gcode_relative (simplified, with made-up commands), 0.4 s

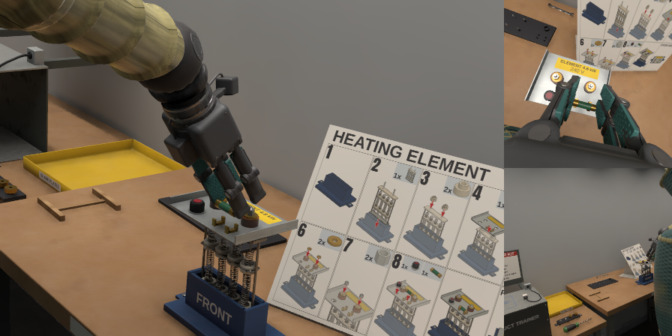R 703 -352 234, 54 10 -84, 18 -98 0, 39. Camera 169 -1254 646, 49 80 -34, 86 -50 9

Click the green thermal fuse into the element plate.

G91 G1 X0.8 Y0.5 Z-13.5 A0.0 B0.0 C0.3 S31.1
